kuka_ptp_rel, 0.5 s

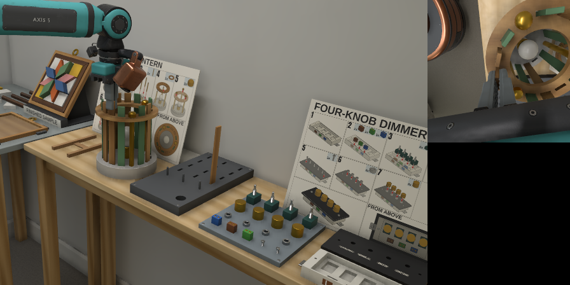R joints 22 -3 97 0 86 67, 591 -213 215, 0 0 -100, 100 2 0, 5. Camera -409 -1043 619, 83 42 -36, 47 -88 7

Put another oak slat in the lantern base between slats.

PTP_REL {A1 0.03, A2 0.02, A3 0.14, A4 0.00, A5 -0.16, A6 -0.03}
GRIP(0.0)
